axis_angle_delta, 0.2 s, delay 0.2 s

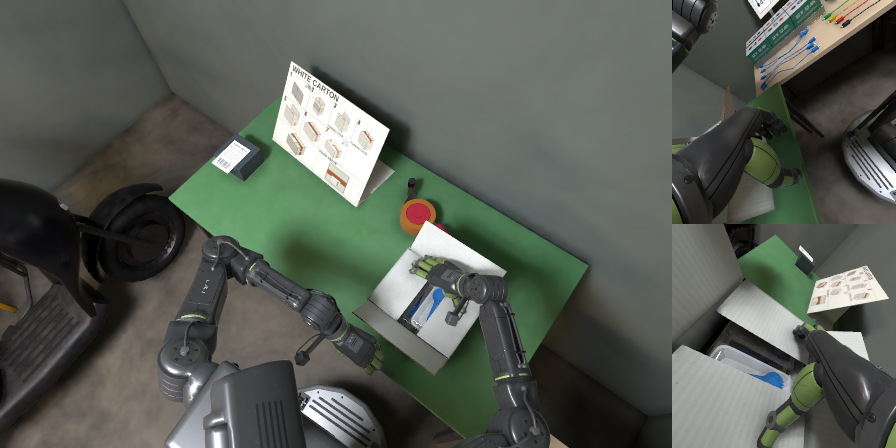R 548 -101 121, 1 0 -100, 20 98 0, 96, tips 16 -37 105, 21 130 106, 5 133 107, -13 131 105, -30 124 85. L 276 -16 134, -1 2 -100, -1 100 2, 63, tips 15 -8 124, 21 -86 126, 4 -86 125, -12 -87 121, -28 -88 109. Base. Camera 107 -160 1311, 35 30 -89, 55 -84 -7

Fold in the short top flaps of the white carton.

right position: -0.2 -0.3 -0.6; rotation: -0.45 0.70 -0.56 0.6; thumb: 0.2 -0.3 -0.2; index: 0.0 -0.1 0.1; middle: -0.1 -0.8 0.5; ring: 0.0 0.0 0.0; little: 0.0 0.2 -0.2
left position: -0.4 -1.0 -1.0; rotation: 0.94 -0.34 0.00 0.5; gripper: 6.3; thumb: 0.0 0.0 0.0; index: 0.0 0.0 0.0; middle: 0.0 0.0 0.0; ring: 0.0 0.0 0.0; little: 0.0 0.0 0.0
base: 0.0 0.0 0.0
